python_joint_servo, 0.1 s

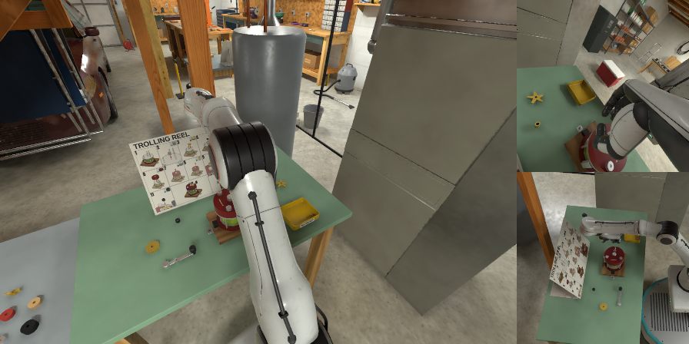R joints 11 33 72 -76 138 93, 561 -198 192, -3 -4 -100, -91 -41 5, 7, tips 24 46 154, 25 87 157, 9 62 105, -14 57 94, -31 55 84. Torso joints 444. Base. Camera 13 108 722, 64 -43 -63, -56 -83 0
arm.servo_j([0.183, 0.570, 1.251, -1.322, 2.410, 1.617])
arm.gripper.move(0.007)
arm.move_thumb(0.024, 0.046, 0.154)
arm.move_index(0.025, 0.087, 0.157)
arm.move_middle(0.009, 0.062, 0.105)
arm.move_ring(-0.014, 0.057, 0.094)
arm.move_little(-0.031, 0.055, 0.084)
torso.move(0.444)
base.move(0.000, 0.000, 0.000)

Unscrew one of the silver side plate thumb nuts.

arm.servo_j([0.195, 0.568, 1.222, -1.356, 2.659, 1.646])
arm.move_thumb(0.024, 0.046, 0.155)
arm.move_index(0.026, 0.086, 0.156)
arm.move_ring(-0.014, 0.057, 0.093)
arm.move_little(-0.030, 0.055, 0.084)
